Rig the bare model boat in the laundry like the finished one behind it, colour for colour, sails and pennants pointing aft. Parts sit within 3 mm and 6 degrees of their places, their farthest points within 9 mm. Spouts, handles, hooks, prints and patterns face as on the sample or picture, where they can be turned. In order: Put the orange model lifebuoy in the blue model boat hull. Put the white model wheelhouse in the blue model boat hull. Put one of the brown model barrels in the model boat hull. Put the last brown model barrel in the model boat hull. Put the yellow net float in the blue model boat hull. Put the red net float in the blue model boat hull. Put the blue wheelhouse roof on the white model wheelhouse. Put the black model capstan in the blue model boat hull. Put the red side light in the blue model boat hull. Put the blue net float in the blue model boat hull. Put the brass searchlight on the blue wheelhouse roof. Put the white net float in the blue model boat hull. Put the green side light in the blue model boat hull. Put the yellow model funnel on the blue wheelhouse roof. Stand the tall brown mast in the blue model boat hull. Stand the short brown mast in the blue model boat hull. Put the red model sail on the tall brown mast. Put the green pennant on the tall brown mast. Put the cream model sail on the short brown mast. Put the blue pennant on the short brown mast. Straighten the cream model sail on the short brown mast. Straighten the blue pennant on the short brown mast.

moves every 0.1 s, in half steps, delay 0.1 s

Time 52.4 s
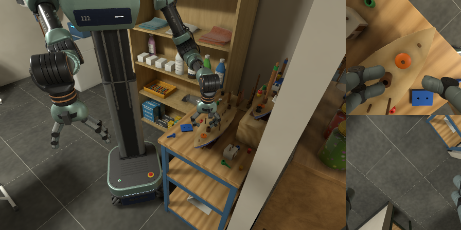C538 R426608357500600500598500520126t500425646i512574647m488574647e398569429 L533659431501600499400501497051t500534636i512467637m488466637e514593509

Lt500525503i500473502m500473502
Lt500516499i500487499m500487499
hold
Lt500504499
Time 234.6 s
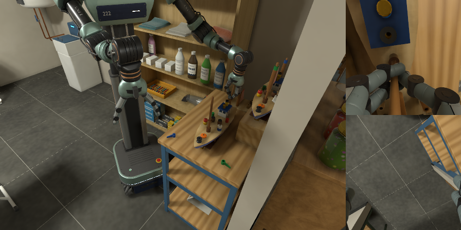C538 R463609388500600500593500538126t500425646i512574647m488574647e422569454 L578656492491599511434486573000t500501644i512494645m488495645e538583550

L497514502t500497498i500503499
L497508502t500496498
hold
hold
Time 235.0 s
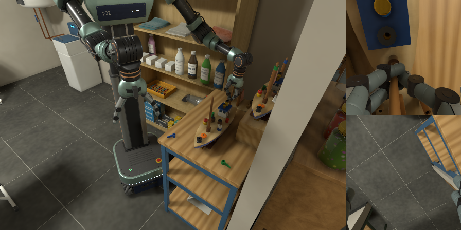C538 R462609389500600500593500538126t500425646i512574647m488574647e422569454 L578658492491599511434486573000t500502644i512494646m488495645e537584549

L497510502t500498499i500502499m500502499
L497520502498500497500t500507500i500495500m500495500
L497524502t500517502i500487501m500487501
L495522504498500497500t500519501i500485501m500484501
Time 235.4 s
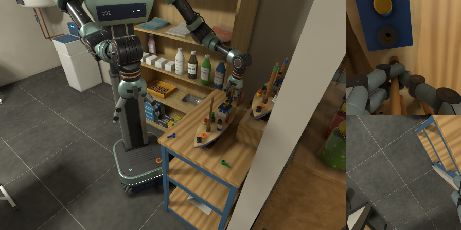C538 R463609388500600500593500538126t500425646i512574647m488574647e422569454 L578660492492599510433488574000t500505644i512493645m488494645e536585549

L497514502t500514501i500486501m500486501
Li500487502m500486502
Li500489502m500488502
Li500489503m500488503
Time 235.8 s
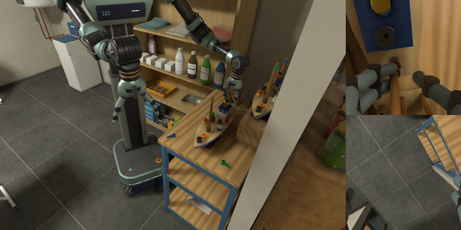C538 R462608389500600500593500538126t500425646i512574647m488574647e422569454 L578661492494599509433489574021t500521645i512483645m488483644e536585549

L500510503t500505500i500485502m500484503
L498492504t500510501i500489501m500477503
L496470505i500495500m500476503
L497434502t500506500i500500499m500495500
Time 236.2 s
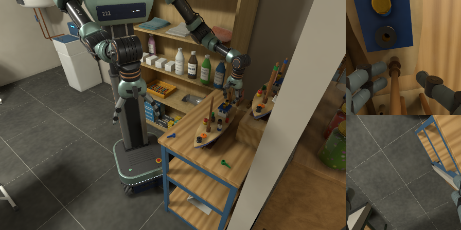C538 R462609388500600500593500538126t500425646i512574647m488574647e422569454 L578660492493599509433489574043t500528646i512469647m488467647e536585550

L497406502m500505499
L497390502m500509499
L500394507500500500500
L522438529496504498500
